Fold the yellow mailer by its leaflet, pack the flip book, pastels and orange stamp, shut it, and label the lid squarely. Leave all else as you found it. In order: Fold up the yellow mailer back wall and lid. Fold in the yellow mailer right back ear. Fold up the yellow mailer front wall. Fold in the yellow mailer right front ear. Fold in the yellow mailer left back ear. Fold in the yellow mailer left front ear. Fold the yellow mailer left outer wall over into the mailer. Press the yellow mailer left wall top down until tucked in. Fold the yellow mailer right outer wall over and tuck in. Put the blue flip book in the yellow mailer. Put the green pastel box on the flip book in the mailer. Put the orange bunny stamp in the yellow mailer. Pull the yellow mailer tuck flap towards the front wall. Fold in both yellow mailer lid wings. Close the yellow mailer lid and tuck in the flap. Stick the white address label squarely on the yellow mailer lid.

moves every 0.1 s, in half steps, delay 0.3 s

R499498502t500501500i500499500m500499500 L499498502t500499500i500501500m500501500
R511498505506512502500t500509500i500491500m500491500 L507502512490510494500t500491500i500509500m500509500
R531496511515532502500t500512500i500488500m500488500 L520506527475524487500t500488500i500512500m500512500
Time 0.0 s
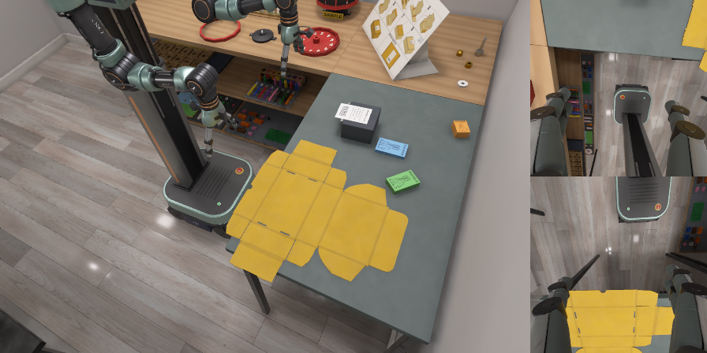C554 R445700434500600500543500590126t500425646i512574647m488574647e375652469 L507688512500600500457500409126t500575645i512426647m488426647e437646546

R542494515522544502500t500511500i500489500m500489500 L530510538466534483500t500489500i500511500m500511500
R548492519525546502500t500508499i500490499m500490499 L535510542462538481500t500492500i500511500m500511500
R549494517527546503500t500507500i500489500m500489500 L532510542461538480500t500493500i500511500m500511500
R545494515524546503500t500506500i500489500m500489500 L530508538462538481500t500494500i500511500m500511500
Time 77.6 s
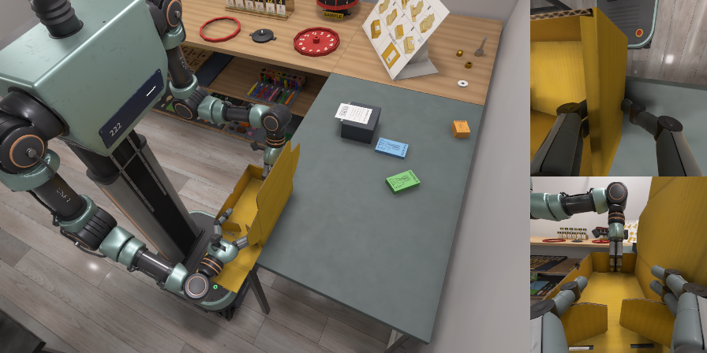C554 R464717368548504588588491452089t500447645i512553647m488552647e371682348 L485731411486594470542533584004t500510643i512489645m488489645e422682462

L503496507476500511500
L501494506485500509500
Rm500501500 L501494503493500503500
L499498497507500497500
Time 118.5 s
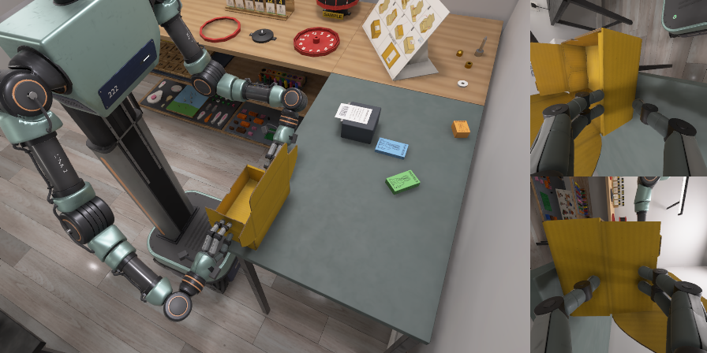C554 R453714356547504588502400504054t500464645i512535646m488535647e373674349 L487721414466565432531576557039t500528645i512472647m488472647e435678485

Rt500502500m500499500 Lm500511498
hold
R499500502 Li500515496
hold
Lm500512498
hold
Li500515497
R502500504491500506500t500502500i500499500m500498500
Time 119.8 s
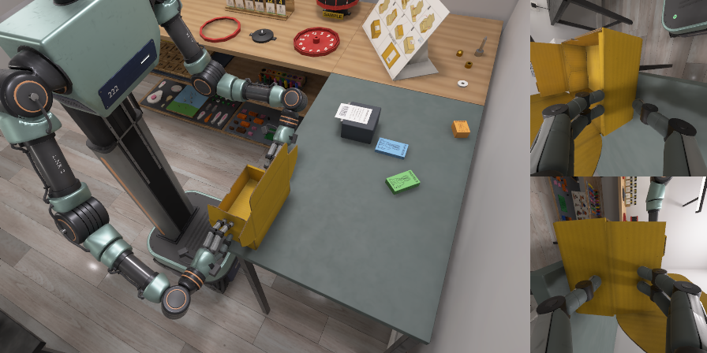C554 R454715357546519587509402517046t500469645i512532646m488532646e369674349 L487721414466565432531576557038t500528645i512473646m488473646e435678485

R505514508477500514500t500504501i500494500m500490499 Li500515497
R504516509479500515500t500484508i500509505m500506504
R504520509480500513500t500479508i500511504m500510504
R505522510482500510500t500482506i500511504m500510504
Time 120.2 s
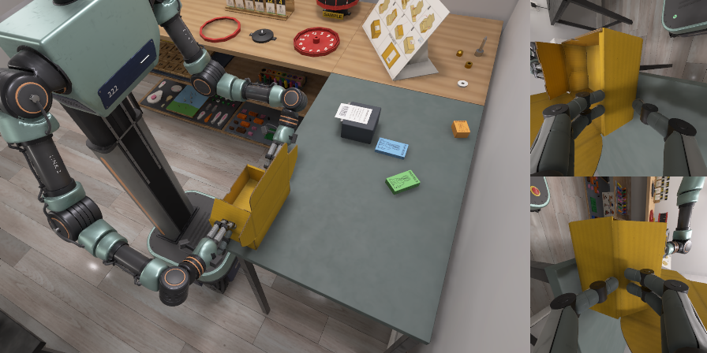C554 R455717358543543579520410539007t500492638i512516643m488517643e364675351 L487721414466565432531576557038t500528645i512473646m488473646e435678485

R505520510481500511500t500493501i500508502m500508502
R505516510476500515500t500499499
R504512512472500518500
R506510513465500521500t500501500i500499500m500499500
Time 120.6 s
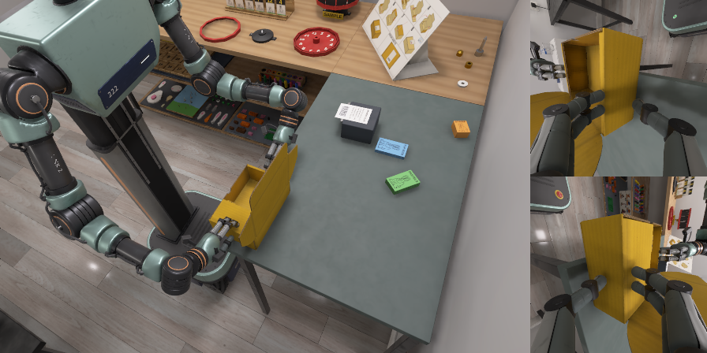C554 R455720359539558572527418551037t500473646i512527647m488527647e363676353 L487721414466565432531576557038t500528645i512473646m488473646e435678485

R506512513464500520500t500499500i500499499m500499500
R505512510467500519500 Lm500510498
R504518509469500518500i500498499m500498499
R503522507475500517500i500496499m500497499
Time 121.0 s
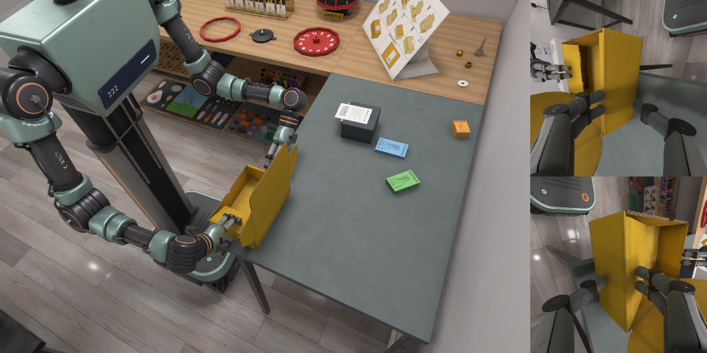C554 R456723360531576557536435567040t500473645i512531648m488531648e366678359 L487721414466565432531576557038t500528645i512473646m488473646e435678485

R503524507476498515500t500502500i500497500m500496499
R501524506476498515500t500509498i500493498m500491498
R501520506476500515500t500515496i500488498m500487497
R500516504477500514500t500520492i500483495m500482495 Li500515497
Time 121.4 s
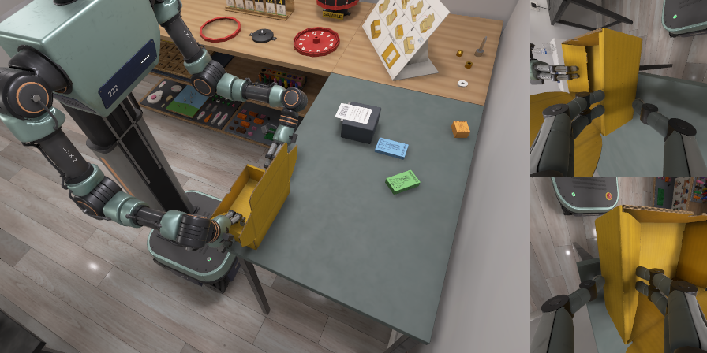C554 R457726361522589539542455579041t500472645i512531647m488531647e371680369 L487721414466565432531576557038t500528645i512473646m488473646e435678485

R499512502481500511500t500519492i500484495m500483495
R499510502488498507500t500519492i500486496m500485496 Li500515498
R497508498494498506500t500518493 Lm500510499
R496510495
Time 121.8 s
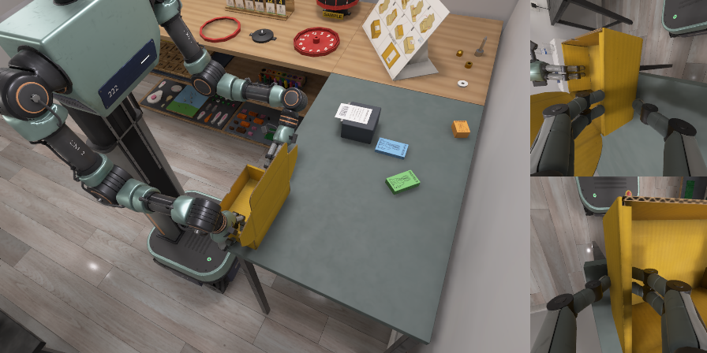C554 R456730361513596523546474585021t500483643i512521644m488521644e377681379 L487721414466565432531576557038t500528645i512473646m488473646e435679485

R495510492m500485496
R492510490499500502500i500486496m500484496 Lm500511498
R493510488503500499500
R493510488512500496500 Li500516497
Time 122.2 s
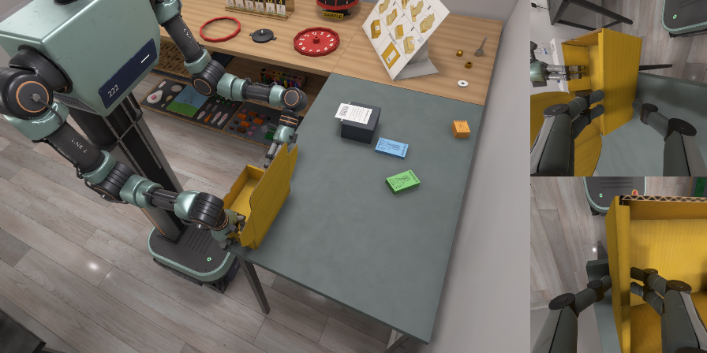C554 R456730361511598519546478586020t500484643i512521645m488521645e378681382 L488721414466565432531576557039t500528645i512472647m488472647e435678485

R493508488520500491500 Li500516496
R491508487521500490500t500514493i500484495m500482494
R493506488521498490500
R492504490524498489500t500512494i500481494m500480493
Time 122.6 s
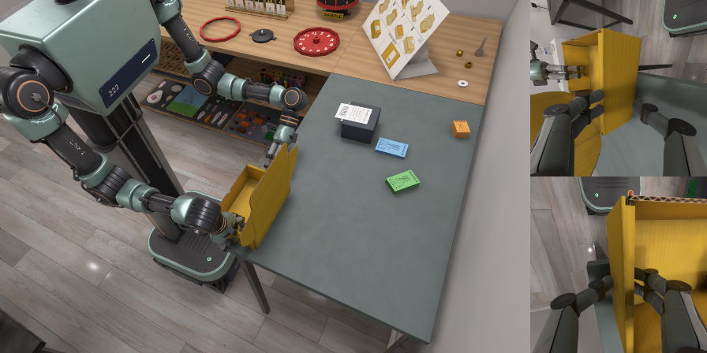C554 R456730360514596525545471584019t500486643i512522645m488522645e376681379 L488721415466565432531576557039t500528645i512472647m488472647e435678485

R492502490524500489500
R492500490524500489500 Li500516496
R494498491518500490500t500510496m500479492 Lm500512497
R497498493510500495500
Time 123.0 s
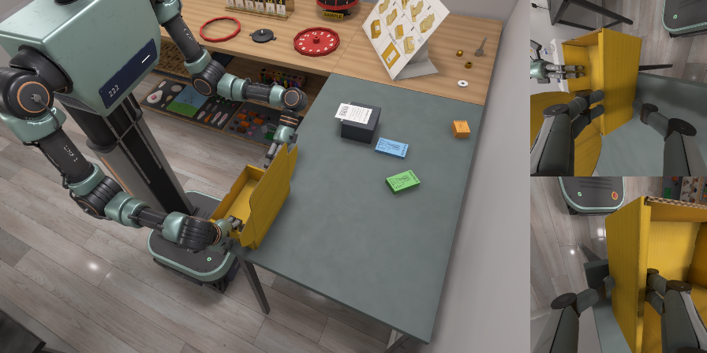C554 R455730360522589540542454578019t500488641i512524646m488523646e371680370 L487721414465565432531576557039t500528645i512472647m488472647e435679485

R498500496499500502500
R500502500485498509500
R501504503475498513500 Li500517496
R501506503474500514500
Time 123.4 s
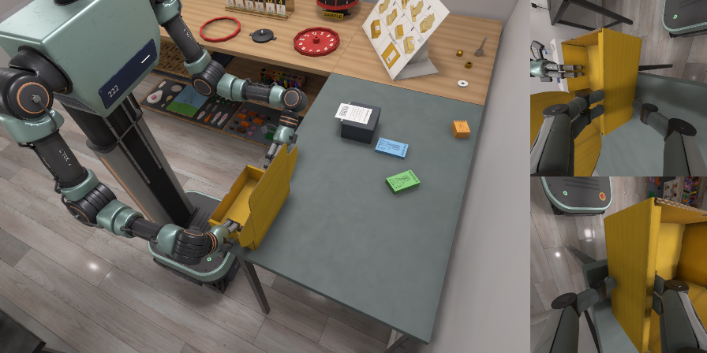C554 R455730359526583548540445573015t500489641i512521646m488520646e368680364 L487721414465565432531576557039t500528645i512472647m488472647e435679485

R501510503477500514500i500485494m500484494
R499512502480500513500
R499516502484500511500 Lm500512497
R500518500486500510500i500487496m500486496
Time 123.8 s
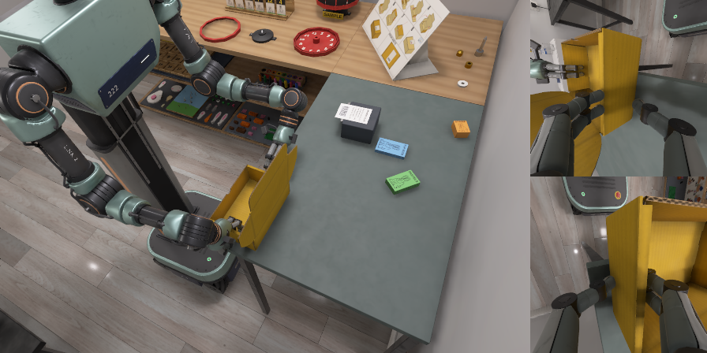C554 R455730359519592533543462582014t500488642i512519645m488519645e372681371 L487721414466565432531576557039t500528645i512472647m488473647e435678485

R498518499490500508500t500513494i500489497m500487497
R498518499
Lm500513497
hold
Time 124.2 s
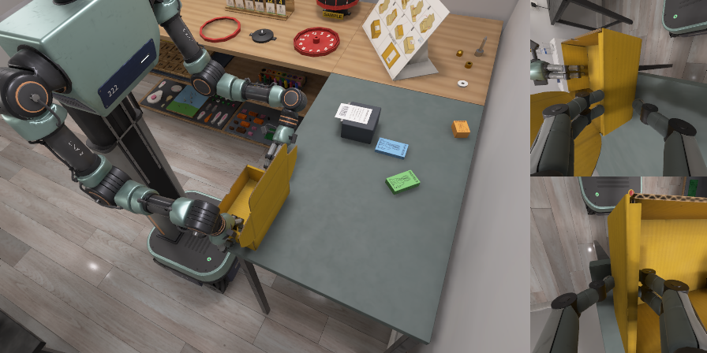C554 R456730360513597522545474585013t500488642i512518644m488518644e376681378 L487721414466565432531576557039t500528645i512472647m488473646e435678485

Li500518495
R497514501500500504500
R499512502497500505500
R499508502494500506500
R499506502494500506500
